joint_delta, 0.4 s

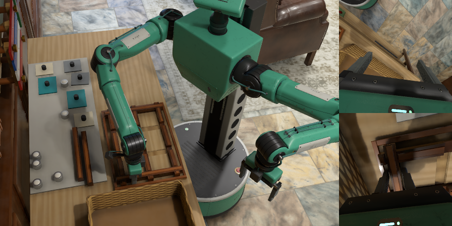R joints 95 -2 -111 71 -79 71 102, 613 113 811, 3 0 -100, -51 -86 -2, 32. L joints 3 104 11 107 108 -99 19, 438 538 1059, 0 0 -100, 0 100 0, 110. Torso joints 542. Base. Camera 1190 824 2195, -49 -46 -74, -72 70 5

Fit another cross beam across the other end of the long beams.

R508502505503505507500501 L502499500501500499500500 B500500500
